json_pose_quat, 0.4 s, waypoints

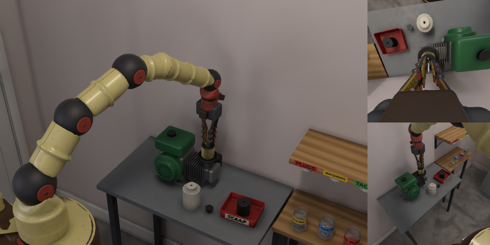R 782 -8 245, -1 1 -100, -16 99 1, 13. Camera -454 -1113 1483, 58 58 -57, 70 -71 -1
{"arm": {"position": [0.782, -0.008, 0.245], "rotation": [0.005, 0.082, -0.997, -0.003], "gripper": 0.013}}

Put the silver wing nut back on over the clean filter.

{"arm": {"position": [0.784, -0.009, 0.242], "rotation": [0.002, 0.113, -0.994, -0.002], "gripper": 0.049}}
